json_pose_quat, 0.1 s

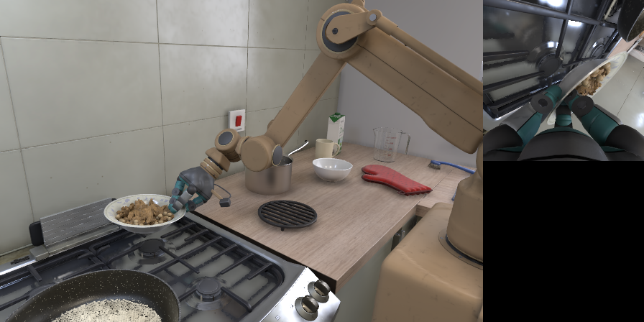R 675 219 90, 24 69 -69, 23 65 73, 0, tips 0 -14 121, 8 4 119, -8 4 119. Camera 11 700 478, 64 -70 -30, -73 -68 2
{"arm": {"position": [0.675, 0.219, 0.090], "rotation": [0.066, 0.153, 0.906, 0.389], "gripper": 0.000, "thumb": [0.000, -0.014, 0.121], "index": [0.008, 0.004, 0.119], "middle": [-0.008, 0.004, 0.119]}}

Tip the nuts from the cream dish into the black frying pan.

{"arm": {"position": [0.674, 0.219, 0.092], "rotation": [0.067, 0.152, 0.904, 0.394], "gripper": 0.020, "thumb": [0.000, 0.016, 0.096], "index": [-0.020, -0.012, 0.083], "middle": [0.019, -0.012, 0.083]}}
